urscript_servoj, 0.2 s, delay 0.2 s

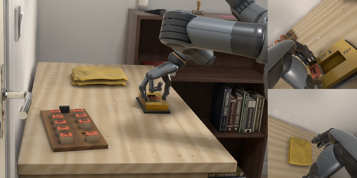R joints 63 81 -16 110 83 -101 40, 542 -314 398, 0 0 -100, 100 0 0, 96, tips 17 -13 122, 29 106 123, 6 107 125, -18 107 121. L joints 93 26 -93 112 59 -93 132, 485 -89 49, -1 -1 -100, -92 -39 1, 49, tips 16 -16 123, 27 -82 124, 6 -82 124, -13 -41 64. Torso joints 557. Camera 210 1409 500, 22 -94 -27, -97 -25 7
servoj([1.1031, 1.4088, -0.2840, 1.9124, 1.4449, -1.7678, 0.6924]) # right
rq_move(0) # right
set_thumb([0.017, -0.013, 0.122]) # right
set_index([0.029, 0.106, 0.123]) # right
set_middle([0.006, 0.107, 0.125]) # right
set_ring([-0.018, 0.107, 0.121]) # right
servoj([1.6201, 0.4527, -1.6314, 1.9509, 1.0258, -1.6178, 2.2992]) # left
rq_move(125) # left
set_thumb([0.016, -0.016, 0.123]) # left
set_index([0.027, -0.082, 0.124]) # left
set_middle([0.006, -0.082, 0.124]) # left
set_ring([-0.013, -0.041, 0.064]) # left
set_torso([0.557])

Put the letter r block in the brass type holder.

servoj([1.1056, 1.4068, -0.2866, 1.9121, 1.4435, -1.7686, 0.6933]) # right
servoj([1.6555, 0.6181, -1.5916, 2.0104, 1.0762, -1.6077, 2.2159]) # left
rq_move(129) # left
set_thumb([0.016, -0.015, 0.123]) # left
set_index([0.027, -0.078, 0.124]) # left
set_middle([0.006, -0.078, 0.124]) # left
set_ring([-0.013, -0.040, 0.067]) # left
